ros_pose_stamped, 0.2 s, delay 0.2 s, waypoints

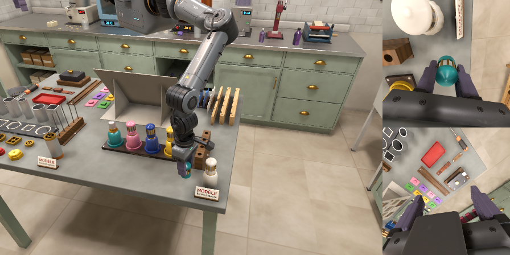R 425 -459 493, 0 0 -100, 0 -100 0, 94. L 331 647 91, -1 1 -100, 96 27 -1, 38. Base. Camera 768 1131 751, -56 -58 -59, -72 69 0
right_pose: {position: {x: 0.4248, y: -0.4587, z: 0.4929}, orientation: {x: -1.000, y: 0.000, z: 0.000, w: 0.000}}
right_gripper: {position: 0.0940}
left_pose: {position: {x: 0.3306, y: 0.6474, z: 0.0913}, orientation: {x: -0.602, y: -0.798, z: -0.001, w: 0.005}}
left_gripper: {position: 0.0379}
base: {forward: 0.0000, left: 0.0000, turn_left: 0.000}

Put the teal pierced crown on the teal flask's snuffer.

right_pose: {position: {x: 0.4249, y: -0.4586, z: 0.4930}, orientation: {x: -1.000, y: 0.000, z: 0.000, w: 0.000}}
left_pose: {position: {x: 0.3356, y: 0.6039, z: 0.1381}, orientation: {x: -0.593, y: -0.805, z: 0.001, w: 0.003}}
left_gripper: {position: 0.0350}
base: {forward: -0.0002, left: 0.0002, turn_left: 0.000}
